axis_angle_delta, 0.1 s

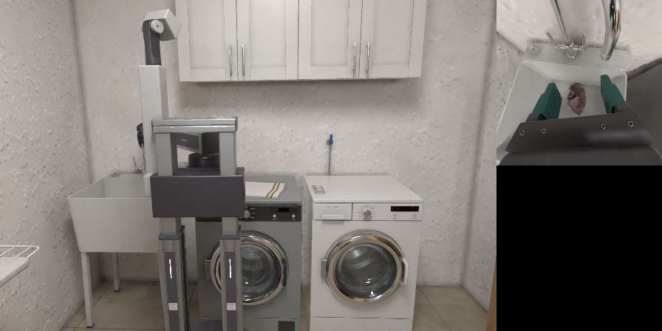R 746 470 1122, 77 18 -62, 26 -97 4, 66. Base. Camera -1511 -242 1461, 98 3 -21, 3 -100 -2

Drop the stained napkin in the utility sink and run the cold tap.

position: 1.9 -4.1 -0.4; rotation: -0.38 0.32 0.87 4.0
base: 0.0 0.0 0.0
